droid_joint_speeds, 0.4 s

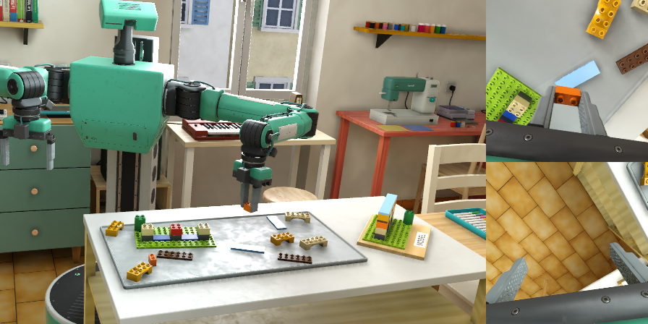R joints 102 25 -91 86 -80 94 -119, 633 -87 1000, 0 1 -100, 0 100 1, 110. L joints 84 78 -80 102 89 -94 -18, 526 507 912, 0 1 -100, 67 74 1, 31. Torso joints 539. Base. Camera 2073 570 1514, -95 -6 -29, -9 99 9

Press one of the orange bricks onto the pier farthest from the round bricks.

[0.00, 0.00, 0.00, 0.00, 0.00, 0.00, 0.00, 0.00, 0.06, -0.22, -0.14, 0.26, -0.01, 0.06, -0.20, 1.00, 0.000, 0.000, 0.000, 0.000]
